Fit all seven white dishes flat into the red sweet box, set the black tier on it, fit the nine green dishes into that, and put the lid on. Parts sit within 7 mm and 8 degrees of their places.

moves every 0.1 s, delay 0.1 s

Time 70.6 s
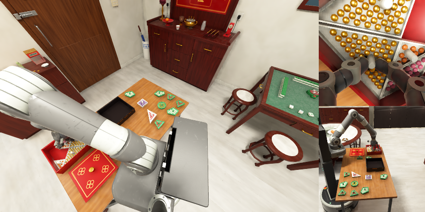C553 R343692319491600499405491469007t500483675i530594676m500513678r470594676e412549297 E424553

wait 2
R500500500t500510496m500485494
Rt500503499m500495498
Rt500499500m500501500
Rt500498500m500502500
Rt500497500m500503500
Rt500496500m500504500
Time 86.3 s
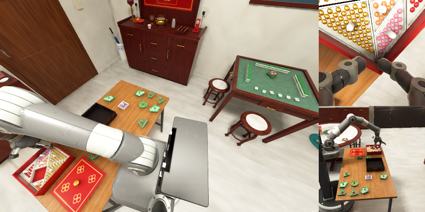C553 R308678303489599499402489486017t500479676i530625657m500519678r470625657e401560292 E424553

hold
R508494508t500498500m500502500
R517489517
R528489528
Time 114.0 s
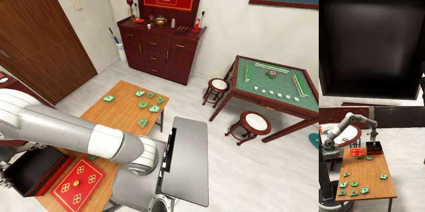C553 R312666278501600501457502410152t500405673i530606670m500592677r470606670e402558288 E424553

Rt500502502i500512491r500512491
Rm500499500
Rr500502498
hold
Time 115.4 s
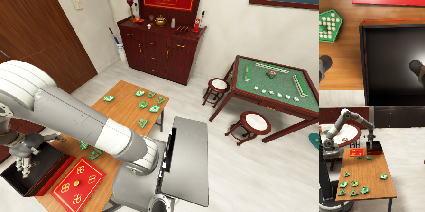C553 R338666295500600499449499414123t500424676i530625657m500571678r470624657e420543295 E424553

R553500535499508500500t500507500m500489500
R552500535499507500500t500508500m500488500
R552500536499507500500t500508500m500488500
R552500536499508499500t500509500m500488500
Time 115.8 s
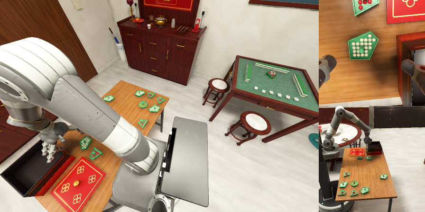C553 R361666311498600498440498420102t500431676i530625657m500557678r470624657e437534298 E424553

R553500536500508499500t500509500m500488500
R552500535500507500500t500509500m500488500
R552500535499508500500t500509500m500488500
R553500536499508500500t500510500m500488500
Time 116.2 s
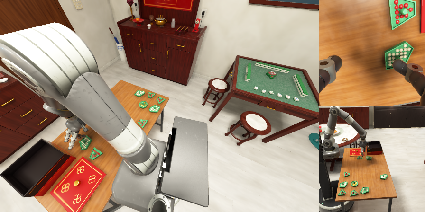C553 R384666326497600498431496427078t500441676i530625657m500543678r470624657e451529297 E424553

R552500536500507500500t500509500m500488500
R552500535500507499500t500511500m500487500
R552500535500508499500t500512500m500489500
R552500535500508500500t500512500m500494500
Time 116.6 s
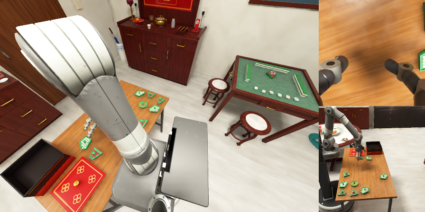C553 R404666340496600497424495435057t500450676i530625657m500530678r470624657e460526297 E424553

R552500535500508500500t500513500m500496500
R553500535500508500500t500513500
R553500536499507500500t500513500m500499500
R552500536500507500500t500503499m500496499
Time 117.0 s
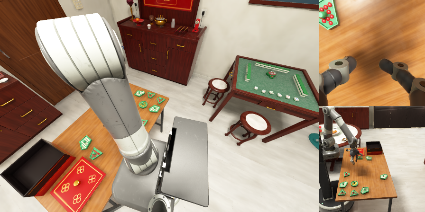C553 R430666358494600496416493446032t500465677i530625657m500521678r470624657e466526299 E424553

R552500536500508500500t500510497i500497502m500484494r500496504
R553500535500508500500t500503499i500500499m500499499r500501500
R552501536500508500500t500510498i500499501m500492497r500497503
R552503535500508500500t500501501i500504496m500509503r500502498
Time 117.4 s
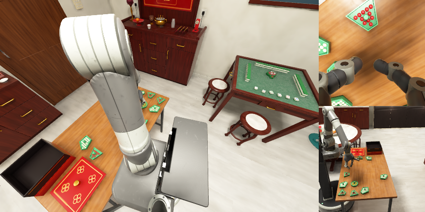C553 R454666373492600496411491456014t500475675i530620661m500512675r470623658e468528306 E424553

R551507534500507500500t500501501i500504497
R547512532500507500500i500505496
R539518527501505500500
R529523520501503500500i500502498
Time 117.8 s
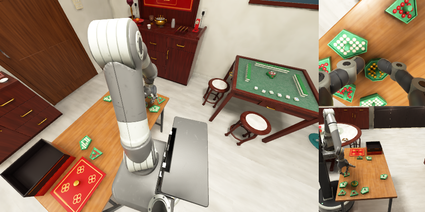C553 R473668387491599496407490465019t500477675i530622660m500519678r470623659e472533320 E424553

R517523511501502499500
R507521505
R502512501
R500504500i500503497
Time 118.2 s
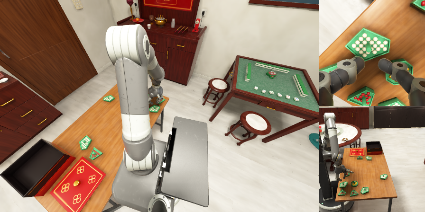C553 R485679394491600496405490469020t500477676i530623659m500520678r470623659e474538331 E424553

hold
hold
hold
R500509499
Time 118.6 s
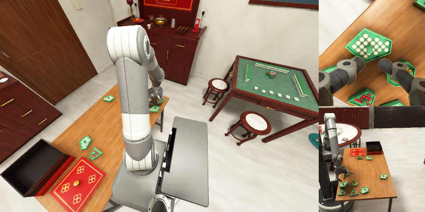C553 R485680394491600497405491469020t500477676i530622659m500520678r470623659e474539331 E424553

R500519499
R500524500
R500524500
R500520500
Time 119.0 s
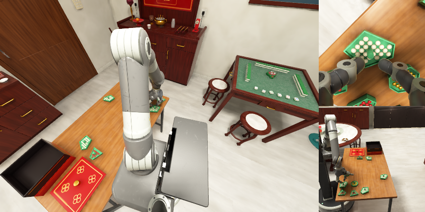C553 R485687394491600497405491469020t500477676i530622659m500520678r470623659e475542336 E424553

R500514500
R500508499
hold
hold
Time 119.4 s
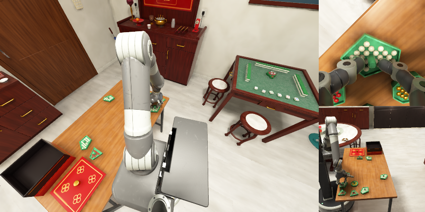C553 R485694394491600497405491469020t500477676i530622659m500520678r470623659e475545340 E424553

hold
Rt500504500i500502498m500496500r500502498
Rt500505500m500495500
Rm500495500
Rt500505500i500503497m500495500
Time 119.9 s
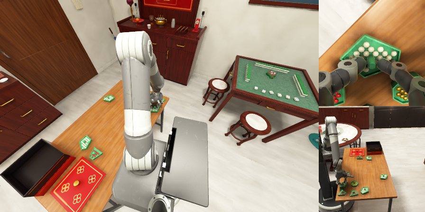C553 R485694394491600497405491469015t500479676i530622660m500518678r470622659e476545340 E424553

Rt500505500m500495500
Rt500502500m500499500
Rt500503498i500503498m500493497r500502498
Rt500508497i500499501m500486494r500498502
R500498500t500511495i500494504m500481491r500494505
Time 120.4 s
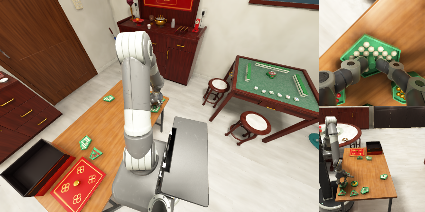C553 R485694394491600497405491469009t500482676i530622660m500515678r470621660e476545340 E424553

R500487500i500492506r500492507
R499473500500501500500t500512495i500492506r500492506
R497460497500503500500i500492505m500483493r500493505
R493451494500506500500i500492505r500494504
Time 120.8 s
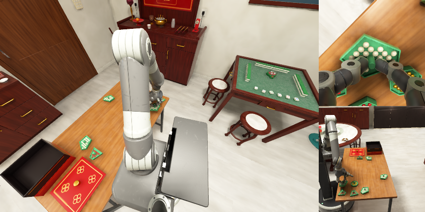C553 R485686394491600497405491470007t500483675i530614666m500513678r470612667e475542336 E424553

R485447487500509500500i500492505r500494504
R477449480499511500500i500492505
R467458472499512500500i500492505r500496502
R459469466499513500500i500492504
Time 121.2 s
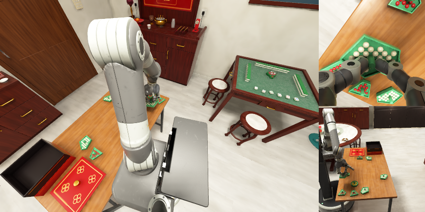C553 R477663387491600500402491484007t500483675i530604672m500514678r470606671e472531317 E424553

R455481462499513500500
R452491460499513500500r500496502
R451497459499513501500i500497501r500495502
R452499459499512501500
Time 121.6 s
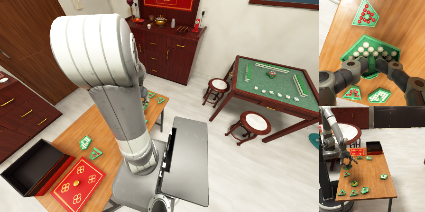C553 R457656371491600502400491504007t500483675i530597675m500514678r470602673e472525296 E424553

R452499459499512501500r500496502
R451500460499513501500r500495502
R451500460499513501500
R452500459499512501500
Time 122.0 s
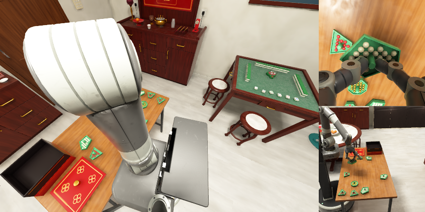C553 R438656355491600503403491521007t500483675i530595676m500514678r470597675e475524284 E424553

R452499459499512501500
R452500459499513501500
R451500460499513501500
R451499460499512501500
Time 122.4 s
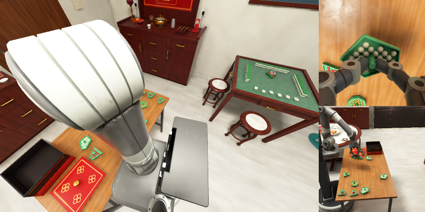C553 R414656335492600505410491542007t500483675i530595676m500514678r470594676e475524279 E424553

R451499460499512501500
R451500460499513501500
R451500460499513501500
R451500459499513501500
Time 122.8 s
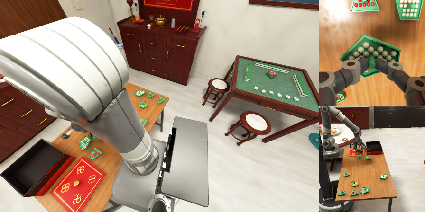C553 R393656317493600506420491559007t500483675i530595676m500514678r470594676e469524282 E424553

R451500459500512501500
R451500460500512501500
R451499460499513501500
R451499460499513502500
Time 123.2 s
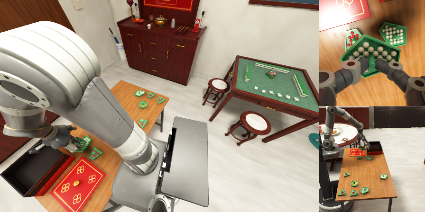C553 R371656299495600507432491573007t500483675i530595676m500514678r470594676e455526288 E424553

R452500459500513502500
R452500459500512501500
R451500460499512501500e457519500
R452500461499512501500
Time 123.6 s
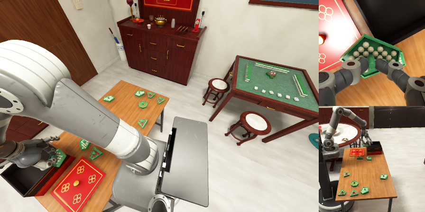C553 R350656281496600509448490585007t500483675i530595676m500514678r470594676e437532289 E424553

R454501462500512501500
R455503462500511501500
R460506466500508501500
R468509474500505501500
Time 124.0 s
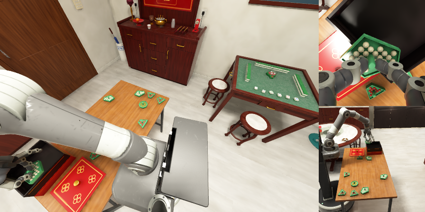C553 R330657264497600509464491593007t500483675i530595676m500514678r470594676e418543285 E424553

R478511482
R486512488
R493508495
hold
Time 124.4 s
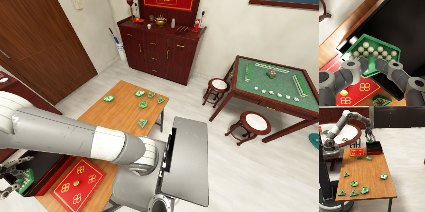C553 R321662257498600509467490594007t500483675i530595676m500514678r470594676e408552280 E424553

hold
hold
R500503501500501501500
R500507501
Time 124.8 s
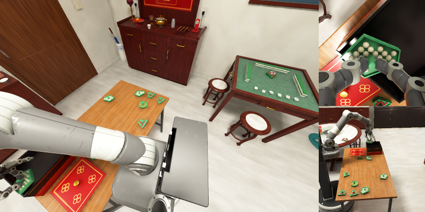C553 R320663257497600509467490594007t500483675i530595676m500514678r470594676e407552280 E424553

R501510500500501500500
R500512500
R500513499
R501512499
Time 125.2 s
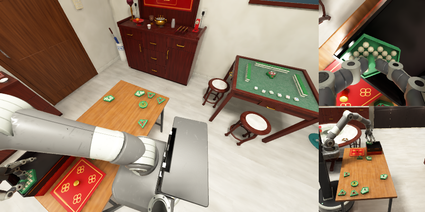C553 R320667257497600509469490594007t500483675i530595676m500514678r470594676e406553280 E424553

R501511499
R501511500
R500510500
R500509500e496505504
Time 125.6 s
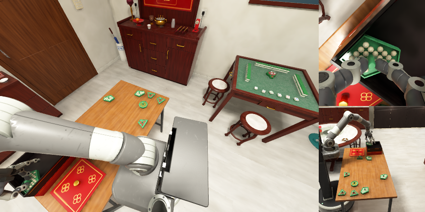C553 R321673257497600509468490594007t500483675i530595676m500514678r470594676e404555280 E424553

R500509500e496505504
R501509500
R501507498
R501504498
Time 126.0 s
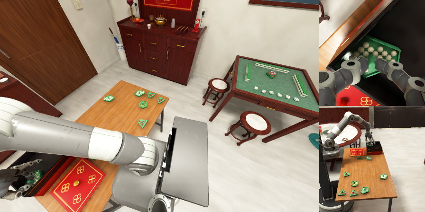C553 R321677256497600509468490594007t500483675i530595676m500514678r470594676e403557280 E424553

R500503499
R500502500
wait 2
Rt500506498m500491497
Rt500501500m500499500
Rt500498500m500501500
Rt500497500m500502500
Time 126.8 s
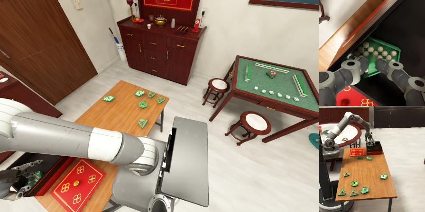C553 R321678256496600509468490594009t500482676i530595676m500515678r470594676e402557280 E424553

R500501500t500496499m500503499
Rt500496500m500504500
Rm500503500
hold
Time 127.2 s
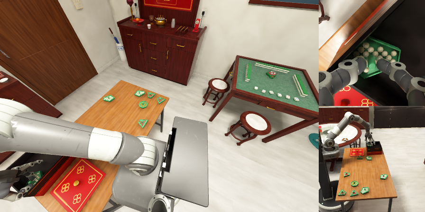C553 R321678256496600509468490594015t500479675i530595676m500517678r470594676e402558280 E424553

R501494501t500498500
R502483503
R507475512t500499500i500512494m500502500r500513494
R516475527500502500500i500520489r500517491
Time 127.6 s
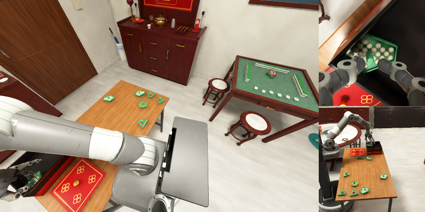C553 R321675256496600509469490594018t500477675i530595676m500519678r470594676e404556280 E424553

R524481540500503500500i500520488r500517490
R528488549500503500500i500516489r500516489
R530494552500503499500i500512491r500514489
R531497553500503499500r500511492
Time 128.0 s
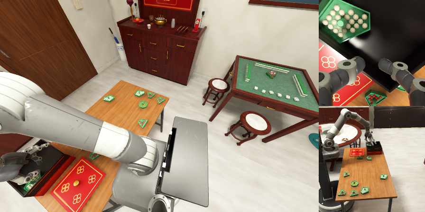C553 R332666275496599509472490596020t500477675i530618663m500521678r470616664e415545287 E424553

R531499552500503499500i500504496r500506495e524486520
R531502552500503499500
R530506551500503499500i500502498
R529510549500503499500i500503497
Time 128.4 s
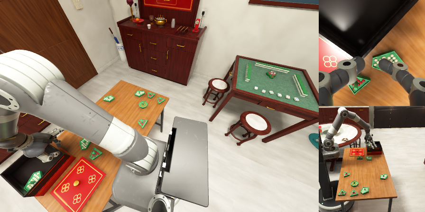C553 R346666298497600509476490597020t500477675i530620661m500521678r470624657e426539295 E424553

R525515542500503499500i500503497
R519521533500503500500i500505496
R512524522
R507523511i500505496
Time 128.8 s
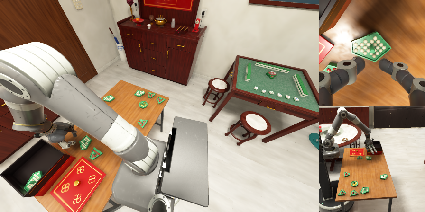C553 R356674315498600509480491598020t500477675i530621660m500521678r470624657e430538301 E424553

R503517504i500503497
hold
R500501500
hold
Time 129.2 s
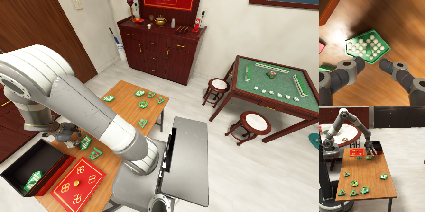C553 R357680317498600509480491598020t500477675i530624657m500521678r470624657e427540303 E424553

hold
R500509500
R501519499500501500500
R500525500
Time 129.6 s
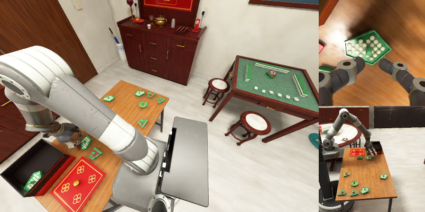C553 R357683317498600509481491598020t500477675i530625657m500521678r470624657e426541304 E424553

R500524500e486512506
R500520500e489510506
R501514500
R501507500
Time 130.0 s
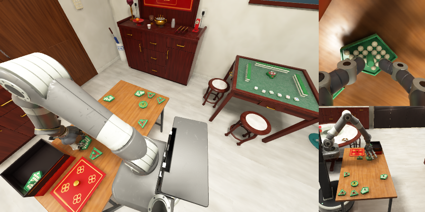C553 R357692317498600509481491598020t500477675i530625657m500521678r470624657e420545306 E424553

R500502500
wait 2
Rt500504500m500495500
hold
Rm500495500
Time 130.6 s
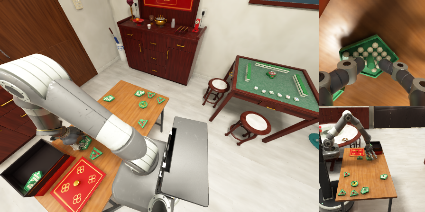C553 R357693317498600509481491598019t500477675i530625657m500520678r470624657e419546306 E424553

Rt500504501m500495500
Rt500504500m500495500
Rt500501500m500495500
Rt500503498i500498502m500494497r500499501
Rt500507497i500493506m500487494r500494505
